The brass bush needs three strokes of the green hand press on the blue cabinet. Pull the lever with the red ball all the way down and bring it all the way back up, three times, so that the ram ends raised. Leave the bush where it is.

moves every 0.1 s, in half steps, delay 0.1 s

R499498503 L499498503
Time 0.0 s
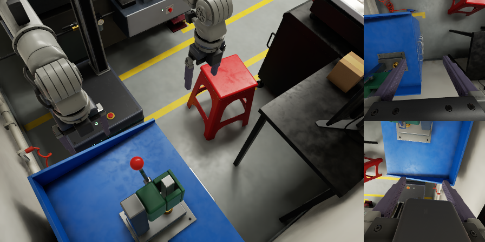C561 R454668329500600500419500442080e439605349 L523668378500600500581500558080e509605399

R493498509 L489498500500496504500
R487498520 L476496499503492512500
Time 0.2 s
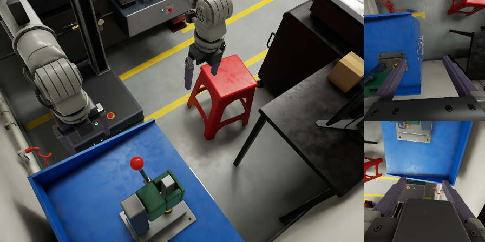C561 R454668329500600500419500442080e439605349 L523668378500600500581500558080e509605399

R479498530 L462494496504486520500
R477498533 L450492494505482528500
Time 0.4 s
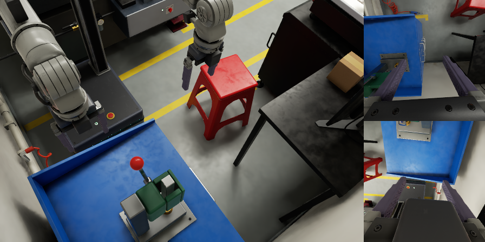C561 R452668331500600500419500442080e438605351 L520668378495600501579504561080e509605398

R482498524 L442486491504478533500
L441482487504478533500
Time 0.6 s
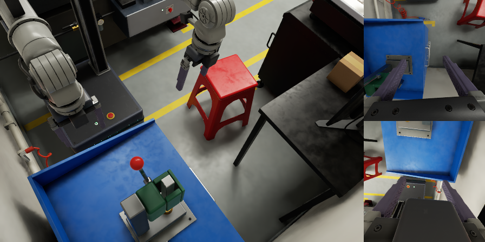C561 R450668334500600500419500442080e436605354 L515667377484599502574511567080e510605396

L441478482506478532500
L442476480506478532500
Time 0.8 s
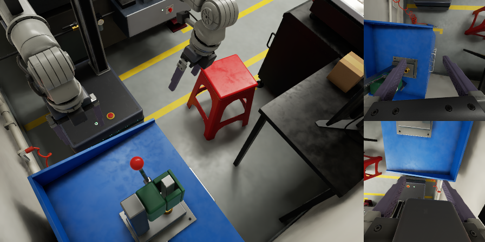C561 R450668335500600500419500442080e435605355 L509665375473596502567517572080e511605395

L444470477504478533500
L448466478504478533484
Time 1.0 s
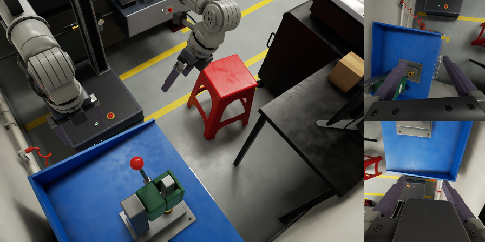C561 R450668335500600500419500442080e435605355 L503663373462593502559523578080e512605393

L451464474504478533500
L452460472504478533500
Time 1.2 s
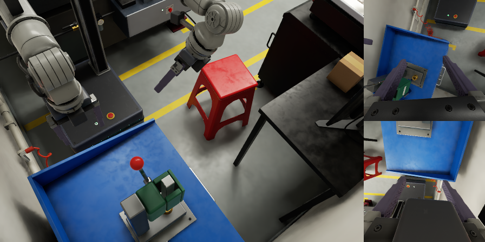C561 R450668335500600500419500442080e435605355 L498660370452588500549527583080e513605391

L454456466504478533500
L458454465504478533500
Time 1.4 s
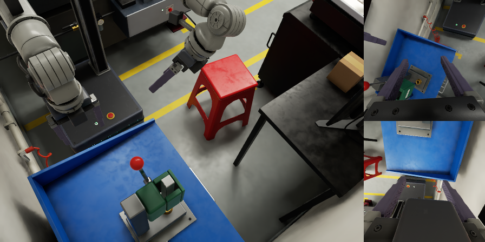C561 R450668335500600500419500442080e435605355 L493656367442581497539531587067e514605390

L461452462504478533500
L463448461504478533500
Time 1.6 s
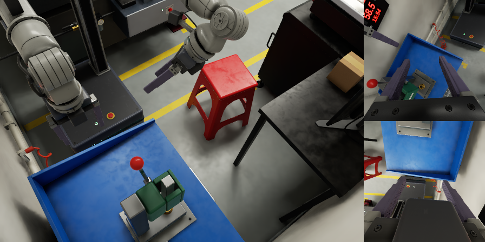C561 R450668335500600500419500442080e435605355 L489652363434575494529533590064e516605388

L468446457504478533500
L472444455504478533500
